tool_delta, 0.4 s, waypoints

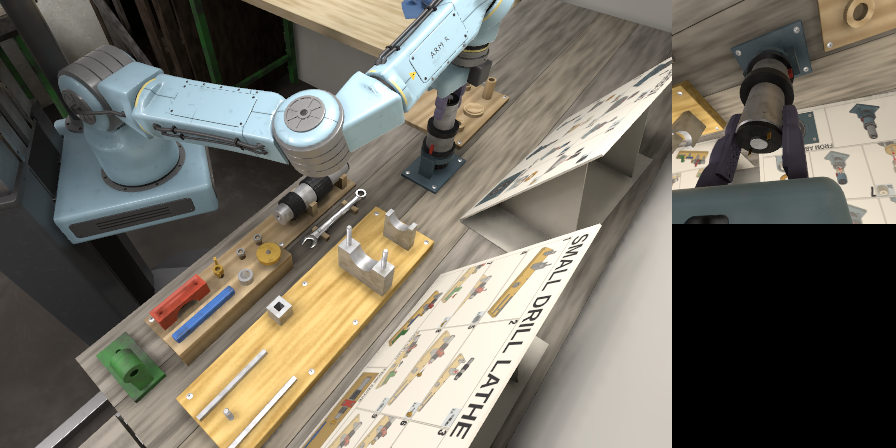R 207 479 662, -1 100 1, 73 0 68, 37. Base. Camera 636, -2 78 62, 100 2 0

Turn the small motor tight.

R487493500500499596494 B500500500
